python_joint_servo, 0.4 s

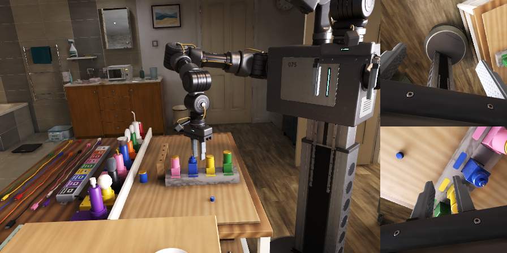R joints 103 33 -114 115 -71 3 167, 474 -234 151, 0 0 -100, 5 -100 0, 29. L joints 152 32 -118 127 -65 46 -164, 379 221 432, 0 0 -100, 23 -97 0, 110. Torso joints 764. Base. Camera 1113 508 580, -60 -74 -30, -77 64 -5
right.servo_j([1.801, 0.575, -1.988, 2.002, -1.231, 0.054, 2.913])
right.gripper.move(0.029)
left.servo_j([2.656, 0.553, -2.053, 2.210, -1.141, 0.801, -2.869])
left.gripper.move(0.110)
torso.move(0.764)
base.move(0.000, 0.000, 0.000)

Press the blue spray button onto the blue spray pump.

right.servo_j([1.695, 0.319, -1.982, 1.777, -1.181, 0.037, 2.821])
left.servo_j([2.655, 0.554, -2.054, 2.209, -1.141, 0.801, -2.870])
